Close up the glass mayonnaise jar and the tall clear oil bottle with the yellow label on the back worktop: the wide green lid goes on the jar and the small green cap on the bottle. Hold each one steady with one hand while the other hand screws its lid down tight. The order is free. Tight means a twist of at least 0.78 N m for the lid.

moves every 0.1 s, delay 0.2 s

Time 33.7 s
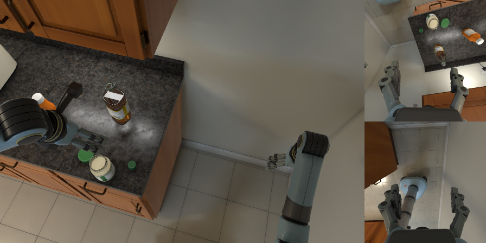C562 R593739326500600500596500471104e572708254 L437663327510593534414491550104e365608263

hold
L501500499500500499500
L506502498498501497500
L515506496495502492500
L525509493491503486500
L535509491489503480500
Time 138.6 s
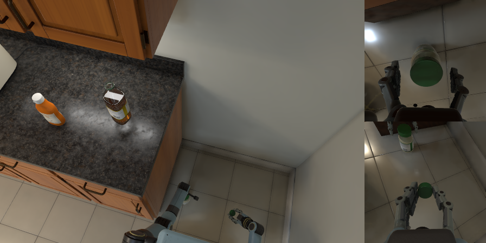C562 R580953325460577550562483576035e582894221 L503988356500600500552500586104e475888296

hold
L500500500500500500460
L500500500500500500460
L500499500500500500460
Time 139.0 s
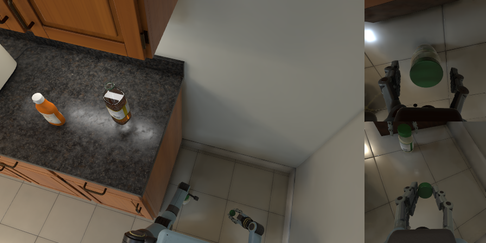C562 R580953325460577550562483576035e582894221 L503988356500600500552500586104e475888296

L500499500500500500460
hold
hold
hold
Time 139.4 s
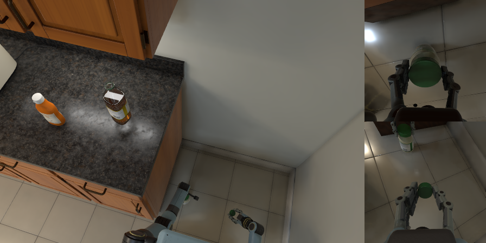C562 R580953325460577550562483576035e582894221 L503988357500600500552500586070e475888296

hold
L500496499
L500492499
L501484502501501500500
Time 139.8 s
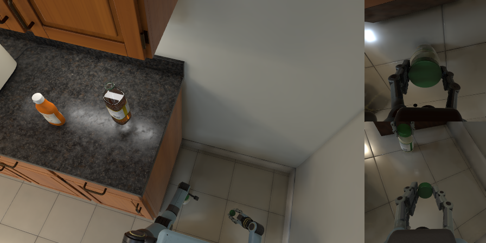C562 R580953325460577550562483576035e582894221 L503988357500600500552500586069e475888296

L502476505502502499500
L504470506504504496500
L507470509507507494500
L510471512511510492500
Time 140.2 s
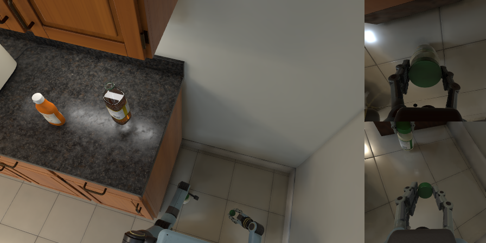C562 R580953325460577550562483576035e582894221 L503982357501600501553498585069e474889292

L511473513512511492500
L511472513512511491500
L510474513511510491500
L507480510509508493500
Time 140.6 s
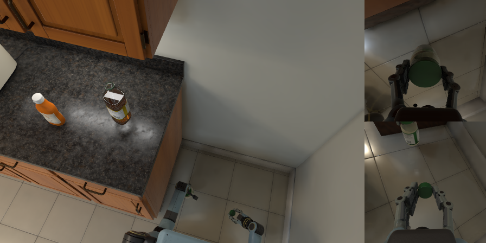C562 R580953325460577550562483576035e582894221 L507971362513598515563480575069e473892284

L505487506506505496500
L503492503503502498500
hold
L500497500501500499500
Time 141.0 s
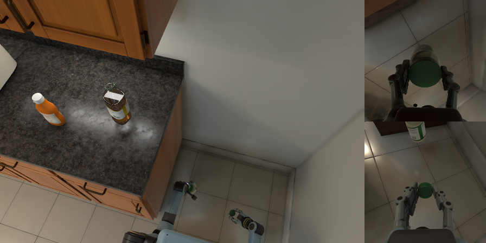C562 R580953325460577550562483576035e582894221 L510965366523595523568467565069e471893280

hold
hold
R500497500 L500494501
R500493501501500500500e500495500 L500490501501500499500e500494499
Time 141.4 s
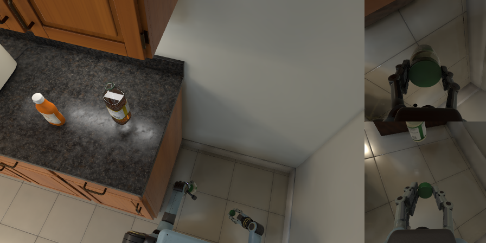C562 R580953325460577550562483576035e582894221 L511965366524594523568467565069e471893280

R500488501e499490500 L501485501e499488499
R500484501e499485501 L500481501e499483500
R500481500e499482501 L500479500e499480500
R500477500e499479501 L500474501501500499500e499477499
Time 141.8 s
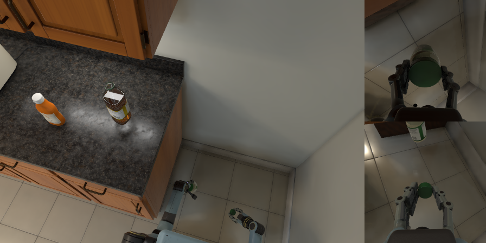C562 R580950325460576551562482576035e582892221 L511961366525594524568466565069e471891280

R500474500e499478500 L500471500e499476498
R500472500e499478499 L499469500e499476498
R500473500e500478499 L500470500501500500500e500476498
R500475500e499478500 L500472501e500476499
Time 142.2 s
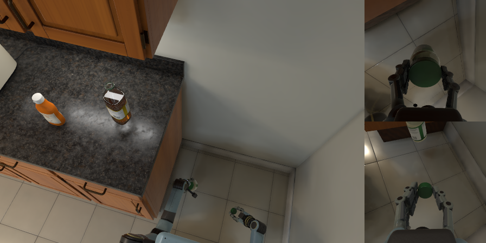C562 R580940326460576551562482576035e581884221 L511952367525594524568465565069e470882281

R500478500501500500500e499478500 L500476499e499476500
R500478500e499478500 L500476500e498476500
R500477499e499478500 L500474500e499476500
R500478499e499478501 L499475499e498476500
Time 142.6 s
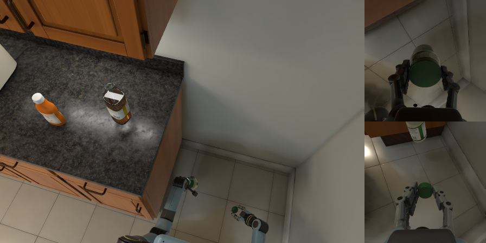C562 R580930326460576551562481576035e581875221 L511942367525594524568465565069e470872281

R500478499e499478501 L499475499e498475499
R500479500e498478501 L500476499e499475500
R500477499e499478501 L500474500e499475500
R500477500e499478501 L500475499e499475500
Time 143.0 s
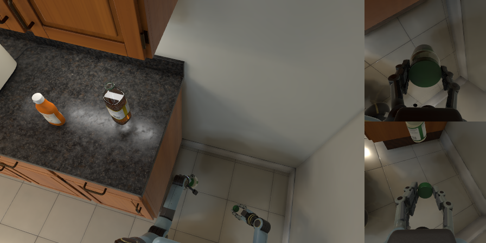C562 R580921326460576551562481576035e581865221 L511932367524594525568465565069e470861281

R500476499e499477501 L500474500e499475500
R500478499e499477501 L500476499e499475500
R500477499e499477501 L500474500e499475500
R500478500e498477501 L499475499e499475500
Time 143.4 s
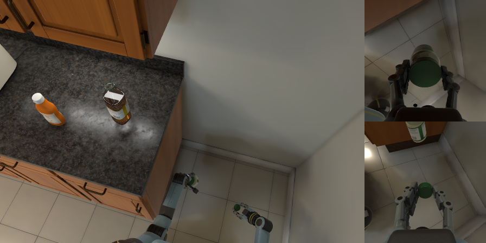C562 R580911326460576551562481576035e580856221 L511923367524594525568465565069e470851281

R500477500e498477501 L500474500e499475500
R500476499499500500500e499477501 L500474499e499475500
R500477499e499477501 L500475499e499475500
R500478499e498477501 L500475499e499475500
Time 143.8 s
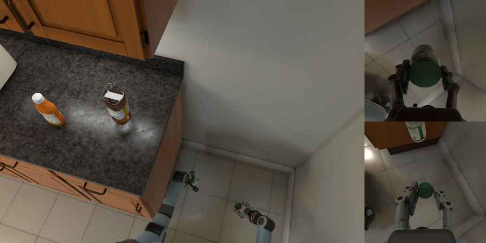C562 R580902326460576551562481576035e580846221 L511914367524594524568465565069e469840282

R499479499e498477500 L499476499e499475500
R499476499e499477500 L500474499e499475500
R500477499e499477500 L499475499e499475500
R501478499e499477500 L500475499e499475501
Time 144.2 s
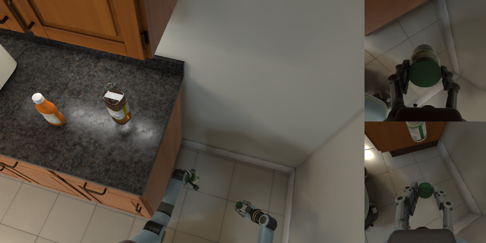C562 R580893325460576551562482576035e579837221 L511905367524594524568465565069e469829282

R500477499e499477500 L500474499e499475500
R500476500e499477500 L500474499500500499500e499475501
R500478499e499477501 L499475499e499475501
R500479499e499477501 L499476499e499475501
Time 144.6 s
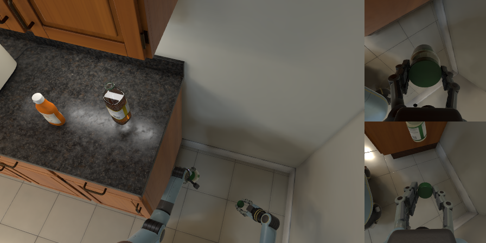C562 R580884325460576551562482576035e579827221 L511896366524594524568465565069e469819283

R500479499e499477501 L500477499e500474501
R500482499e499477502 L500480499e500474503
R500487499e499481502 L500484499e500478502
R499491499e499488501 L499488499500500500500e500486503
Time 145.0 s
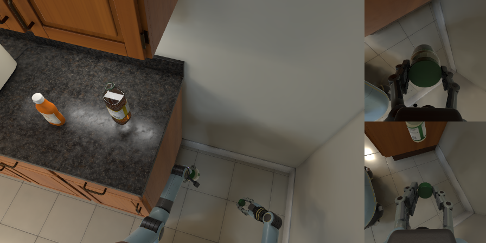C562 R580876325460576551562482576035e579817222 L511888366525594524568466565069e468808283

R499494499499500500500
R500497499
hold
hold
